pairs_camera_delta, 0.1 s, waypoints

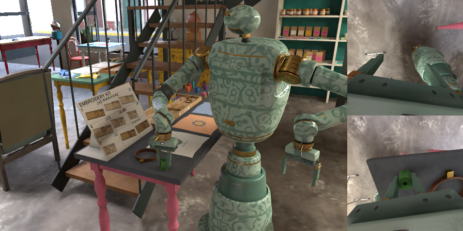R -41 207 1321, 2 94 35, -95 -10 31, 32. L 478 233 1163, 2 94 35, -70 -24 67, 110. Base. Camera 1520, -2 -94 -35

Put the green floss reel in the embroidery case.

R: position x=-1 y=-38 z=-13 rotation rx=-0.3 ry=+0.6 rz=-0.2 grip=-3 | L: position x=+0 y=-1 z=+0 | base forward=+0 left=+1 turn_left=+0.0
